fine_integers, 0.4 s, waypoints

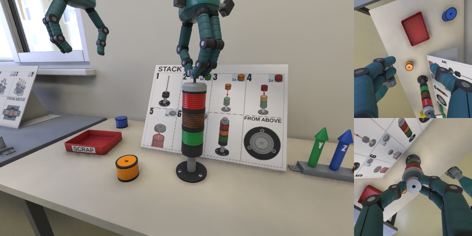R 500 85 253, 0 0 -100, -68 -73 0, 21, tips 0 -19 145, 12 18 146, -12 18 146. L 504 366 304, 0 0 -100, 95 -32 0, 64, tips 0 41 146, 12 -40 146, -12 -40 146. Base. Head 17 19. Camera 189 27 255, 90 28 -32, 29 -96 0
50040,8452,25316,-29246,11462,10,2060,0,-1948,14510,1152,1803,14639,-1152,1842,14632,50368,36595,30394,-25480,-18328,-26,6356,0,4095,14574,1152,-3971,14647,-1151,-3971,14647,0,0,0,2974,3303

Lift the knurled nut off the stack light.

50040,8452,25916,-29218,11513,7,663,0,-746,14121,1151,757,14271,-1152,888,14331,50368,36666,30421,-25656,-18190,-74,6380,0,4115,14607,1152,-4031,14593,-1151,-4031,14593,-82,-25,0,2996,3225
